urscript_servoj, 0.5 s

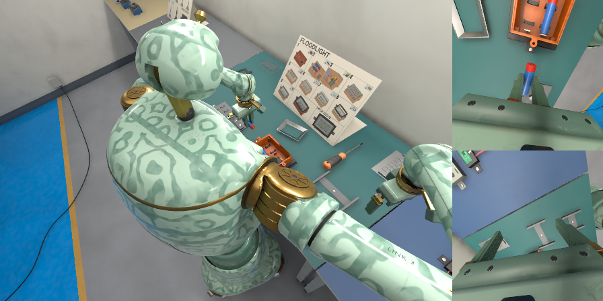R joints 59 98 -62 129 118 -96 3, 310 -425 189, 0 1 -100, -85 53 0, 110. L joints 87 38 -101 118 103 -94 3, 389 138 101, 1 0 -100, -96 30 -1, 17. Torso joints 345. Base. Camera -97 -331 855, 34 49 -81, 65 -74 -18
servoj([1.0341, 1.7150, -1.0741, 2.2566, 2.0536, -1.6708, 0.0577]) # right
rq_move(0) # right
servoj([1.5143, 0.6644, -1.7654, 2.0553, 1.7906, -1.6433, 0.0548]) # left
rq_move(215) # left
set_torso([0.345])
set_base([0.000, 0.000, 0.0000])

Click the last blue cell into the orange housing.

servoj([1.0341, 1.7152, -1.0741, 2.2572, 2.0539, -1.6699, 0.0575]) # right
servoj([1.4951, 0.3069, -1.7832, 1.8911, 1.7934, -1.6441, 0.2528]) # left
rq_move(255) # left
